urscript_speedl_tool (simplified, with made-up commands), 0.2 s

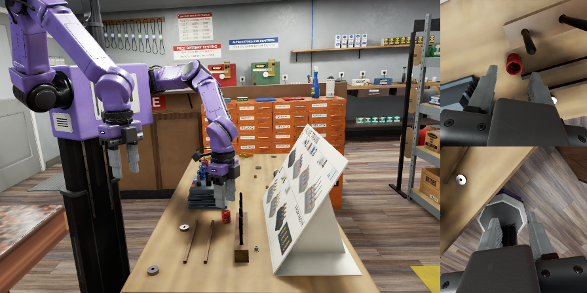R -252 246 772, 0 100 -1, -64 0 -77, 38. L -3 391 886, 0 100 0, -56 0 -83, 46. Base. Camera 474, -1 25 97, 100 5 0

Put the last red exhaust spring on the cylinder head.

right: speedl(in_tool([0.000, 0.000, 0.000, 0.00, 0.00, 0.00]), a=5)
right: rq_move(151)
left: speedl(in_tool([0.003, 0.003, 0.070, 0.00, 0.00, 0.00]), a=5)
left: rq_move(130)
set_base([0.000, 0.000, 0.00])
